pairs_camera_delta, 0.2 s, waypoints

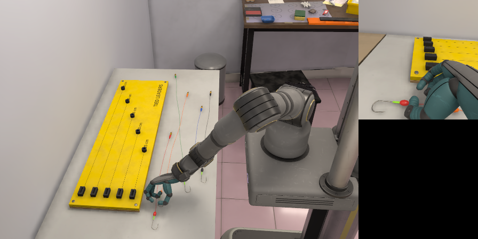R -74 266 1118, -22 97 3, -90 -22 38, 7, tips 14 26 90, 15 53 91, 5 36 62. Base. Camera 935, -4 -78 -63

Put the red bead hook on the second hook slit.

position x=+9 y=+3 z=+6 rotation rx=-3.7 ry=-14.0 rz=-8.0 grip=-1 thumb thumb_x=+0 thumb_y=+0 thumb_z=-1 index index_x=-1 index_y=+0 index_z=+0 middle middle_x=+0 middle_y=+0 middle_z=+0 | base forward=+1 left=+0 turn_left=+0.0
